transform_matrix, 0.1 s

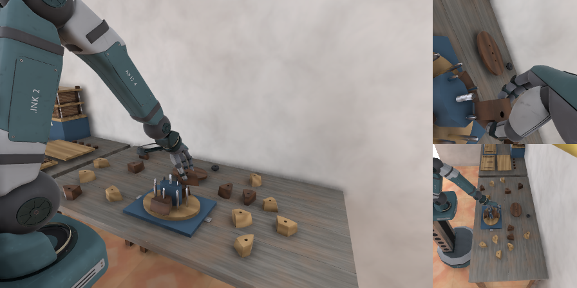R 509 -79 143, 8 -32 -94, 97 25 0, 43, tips 15 17 124, 24 73 125, 6 78 125. Base. Camera -127 -432 514, 88 34 -34, 37 -93 3
matrix: -0.230 0.969 0.085 0.509 0.915 0.245 -0.321 -0.079 -0.332 0.004 -0.943 0.143; gripper: 0.043; thumb: 0.015 0.017 0.124; index: 0.024 0.073 0.125; middle: 0.006 0.078 0.125
base: 0.000 0.000 0.000

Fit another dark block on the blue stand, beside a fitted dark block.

matrix: -0.235 0.968 0.086 0.508 0.912 0.250 -0.326 -0.079 -0.337 0.002 -0.941 0.138; gripper: 0.028; thumb: 0.016 0.032 0.122; index: 0.022 0.066 0.124; middle: 0.006 0.070 0.123
